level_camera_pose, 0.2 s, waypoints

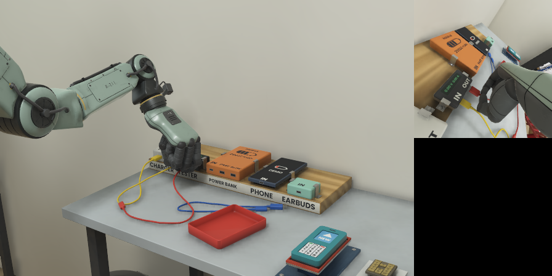R -82 502 1231, -7 100 3, 79 7 -61, 0, tips 22 47 129, 25 62 131, 8 54 76, -13 52 67. Base. Camera 543, -1 32 95, 100 3 0
R480625558493600503579507439000t500500500i500500500m500500500r500500500 B500500500

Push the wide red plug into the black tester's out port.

R480625559493600504579507439000t503518488i504483487m500499501
